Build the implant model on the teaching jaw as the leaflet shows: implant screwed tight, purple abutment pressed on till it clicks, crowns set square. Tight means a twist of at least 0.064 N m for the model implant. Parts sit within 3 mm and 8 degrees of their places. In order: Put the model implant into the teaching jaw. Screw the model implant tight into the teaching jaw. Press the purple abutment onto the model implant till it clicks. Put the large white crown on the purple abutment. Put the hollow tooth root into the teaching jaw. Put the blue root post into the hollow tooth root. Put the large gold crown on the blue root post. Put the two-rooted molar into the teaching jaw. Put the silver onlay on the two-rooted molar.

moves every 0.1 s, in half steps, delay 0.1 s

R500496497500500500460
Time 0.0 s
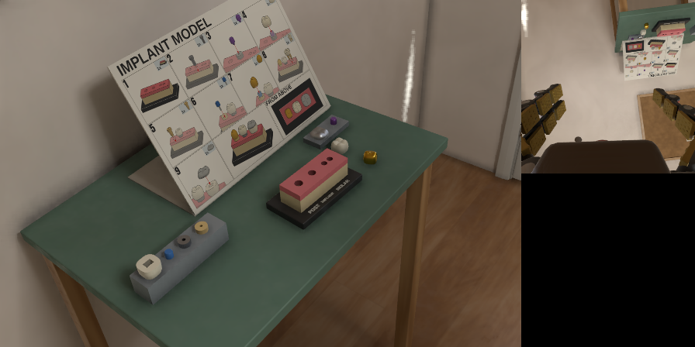C540 R655607454428538558435492425132e684480393

R485502494500496497460
R463508490497490493460
R433516486495482489500
R409522483495474486500
R395528481496470482460
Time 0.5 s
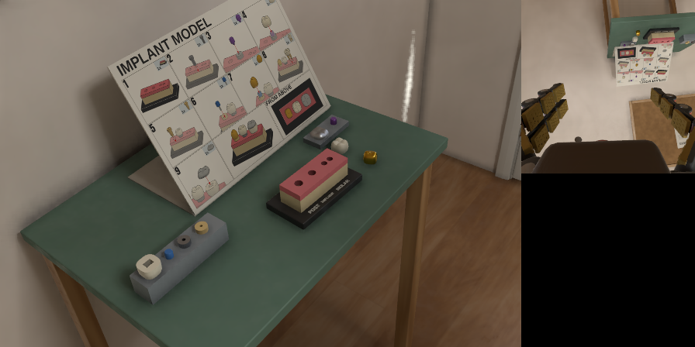C540 R648609452426542553440493420127e680479395

R394528480496470482460
R395526478496468482460
R396528476499468482460
R396528476499466482460
R398526478499466482460
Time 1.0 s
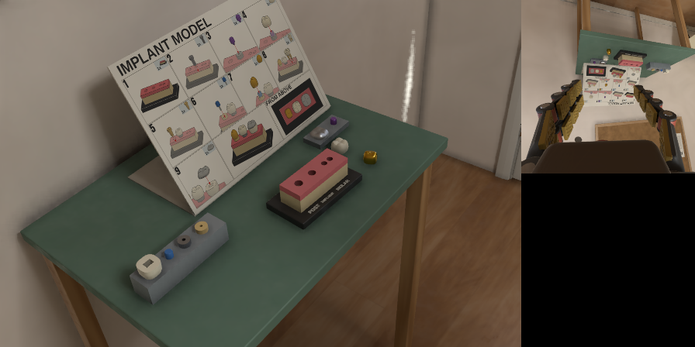C540 R620617448422555530463498407083e663477404

R398526480500468483460
R398526478503468482465
R398528478503468482500
R398526480503468482500
R398526480503468482500
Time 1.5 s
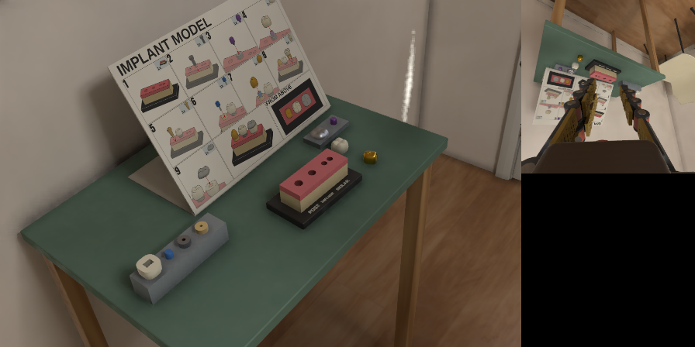C540 R593625442427568507492502400037e640477410

R398526480505468484500
R396526479506470485500
R396526479507472483500
R397526482507472483500
R397526482508472486500
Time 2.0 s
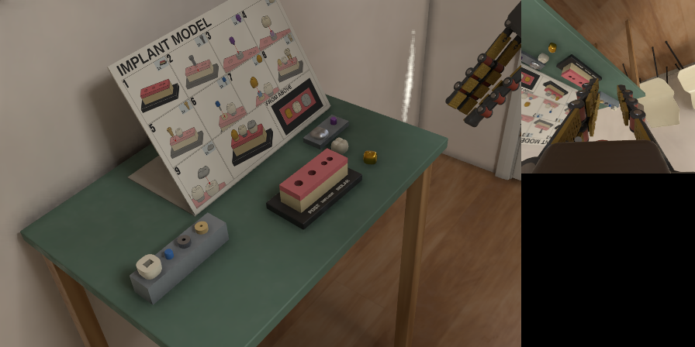C540 R563634437441580490523505403030e616479412

R397526482508474486500
R397526482509476484500
R397526482509476484500
R397526482509476487500
R399526483509476487500
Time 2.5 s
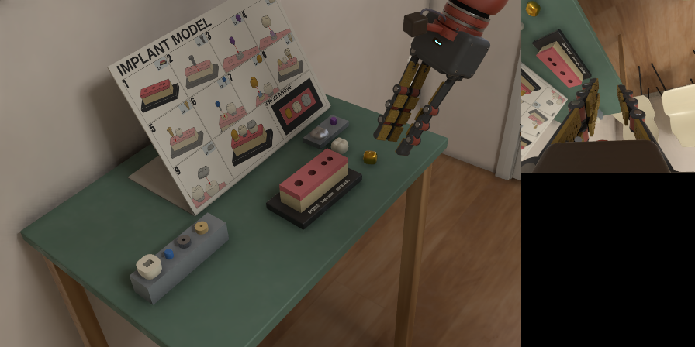C540 R535642432456588483546506412029e591484410

R399526483509478487500
R399526483511480485500
R399526483511480485500
R399526483511480488500
R400526484511482488500
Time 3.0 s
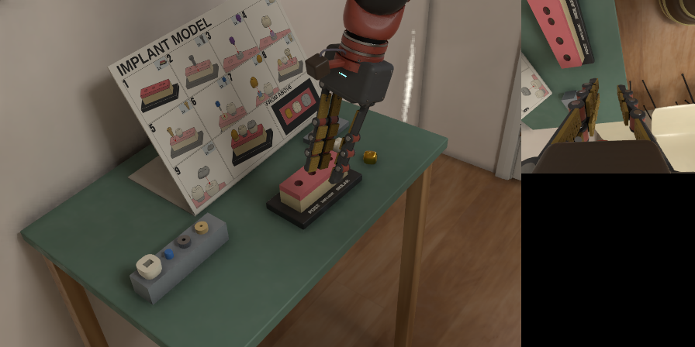C540 R508650428472595484564505423029e568491405

R400526484511482488500
R399524486511482488500
R400526484511484488500
R399526486512484487500
R402526485512484487500
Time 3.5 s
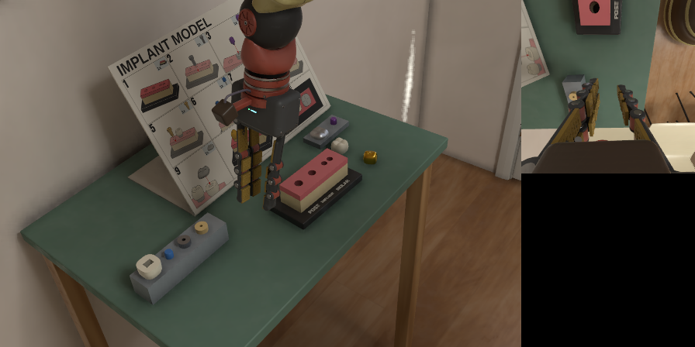C540 R481658423487599489576503435029e548504397

R399526486513484489500
R406524486511486491500
R418520487510488493500
R438514490507492493500
R460508493505494496500
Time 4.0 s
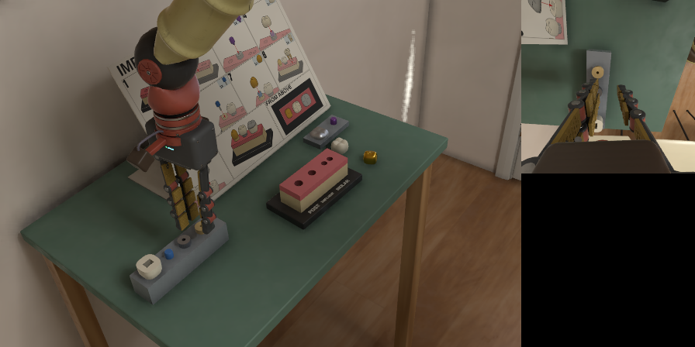C540 R456665419499600498584500445030e533525388

R480502498503496500500
R490498500502498501500
hold
hold
R501496498
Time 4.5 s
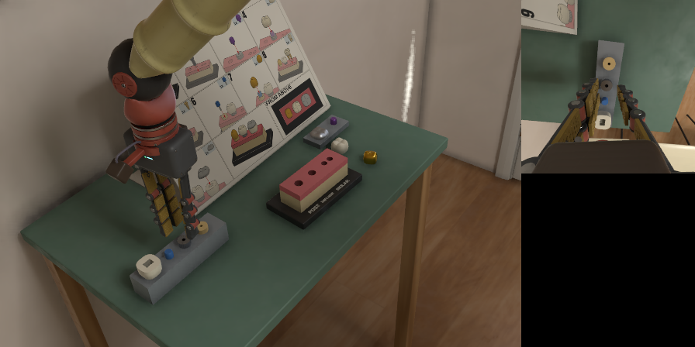C540 R451666418500600500585500447029e530533386

hold
R503500500
R503516502
R503530502
R502534501
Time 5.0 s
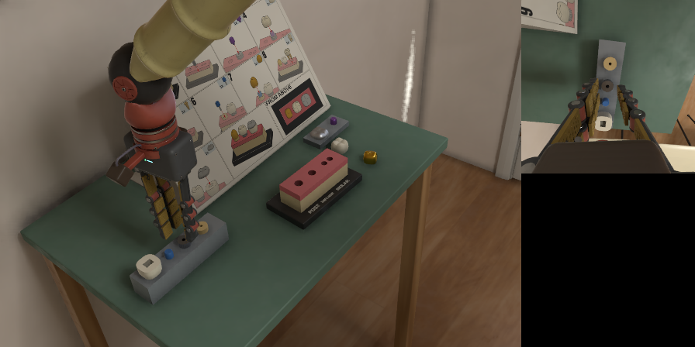C540 R451668419500600500585500447030e530535386

R502526501502500501500
hold
hold
R506498499
R503498500500500500486
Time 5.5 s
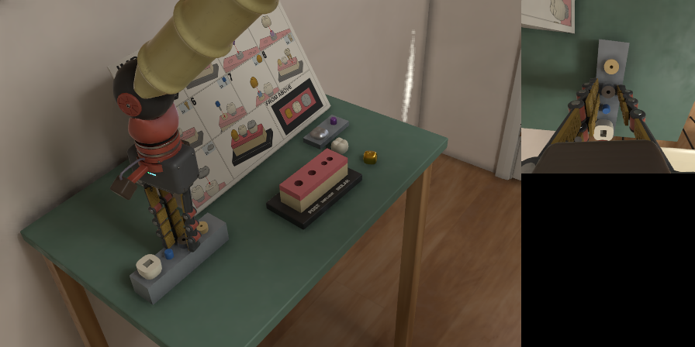C540 R451673419500600500585500447030e529540386

hold
hold
hold
hold
hold
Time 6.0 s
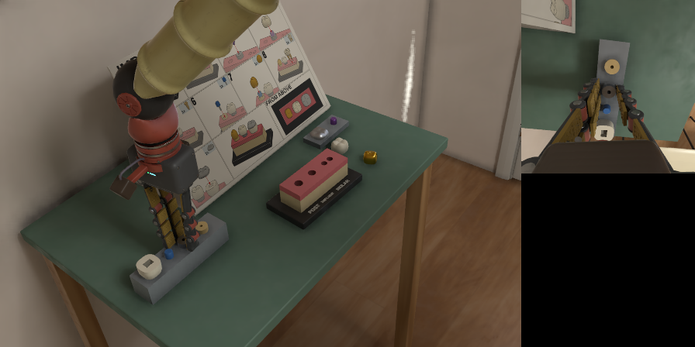C540 R450673419500600500585500447023e529540386

hold
hold
R504492501
R504474501
R503454500
R503436500
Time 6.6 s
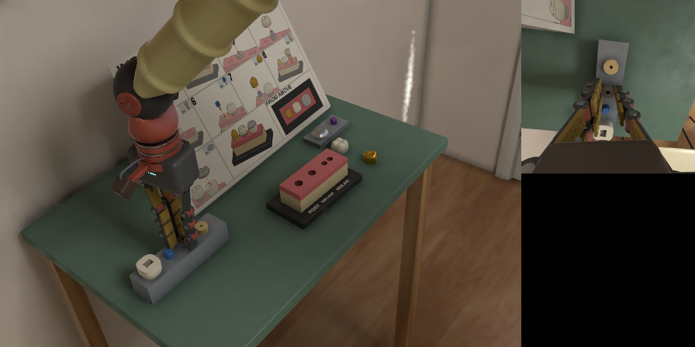C540 R451672419500600500585500447020e530539386

R507434500500496500500
R517442507500484500500
R528458516498472499500
R534476522498466499500
R535488523500464500500
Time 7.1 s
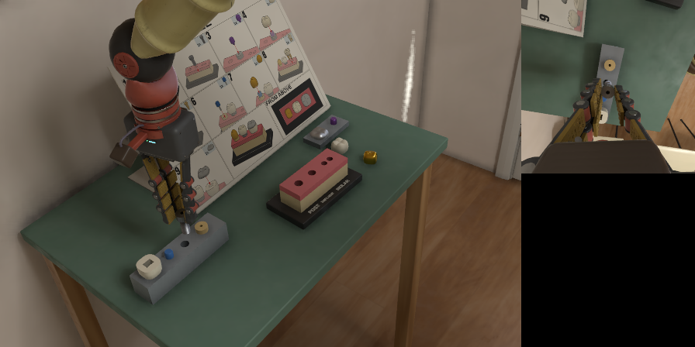C540 R452659420499600501589501454020e532526387

R537496520500462500500
R537494520500462500500
R539494521500462500500
R538492523500462500500
R537494520500462497500
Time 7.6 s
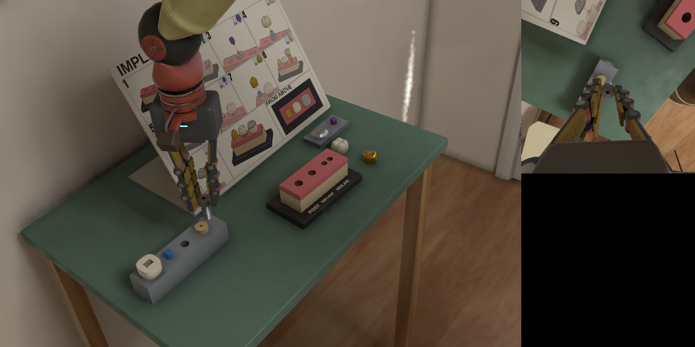C540 R462658426499600500599501489020e536520391

R536494521500462497500
R536496521500462500500
R536496521500462500500
R538494523500462500500
R539494521500462500500
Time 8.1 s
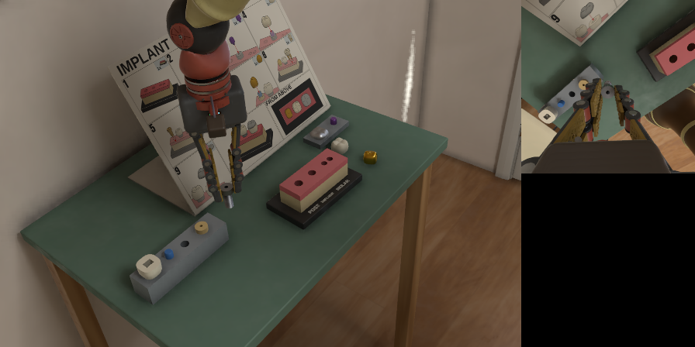C540 R471657432500600500597500524020e540516394

R539494521500462500500
R536494521500464500500
R539496521498464499500
R536496521500462500500
R536494521500462500500
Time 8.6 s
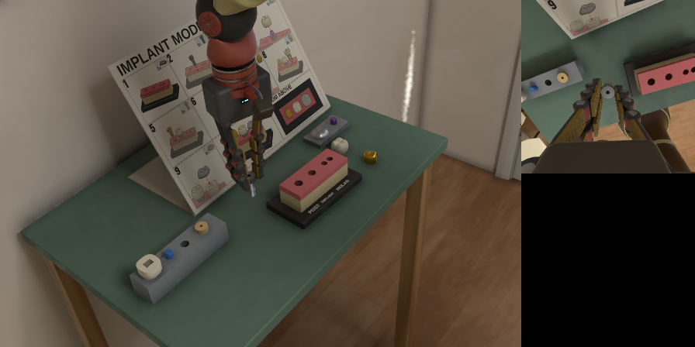C540 R479657437500600500586500552020e544513399

R538496523500462500500
R538494523500462500500
R538494523500462500500
R536494521500462500500
R537496520500462500500
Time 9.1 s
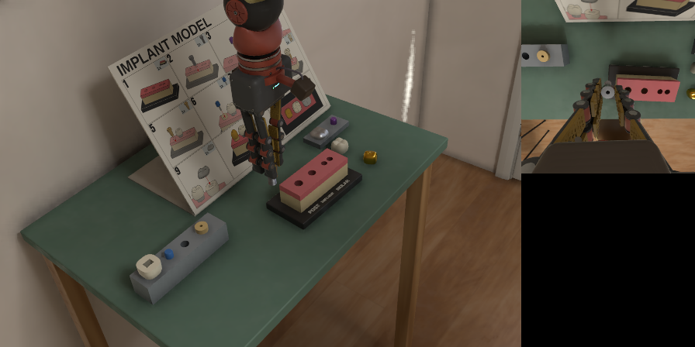C540 R489657444500600500560500580020e548510403

R539496521500462500500
R538494523500462500500
R538494523501462498500
R538496523501464498500
R536496521500464500500
